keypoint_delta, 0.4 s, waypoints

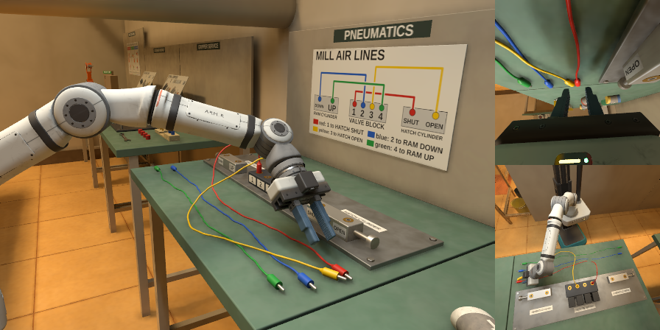R 137 309 614, 37 67 -64, 87 -1 49, 29. Camera 362, 0 27 96, 100 -1 0

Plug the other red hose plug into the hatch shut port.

R516527473509508515481509499
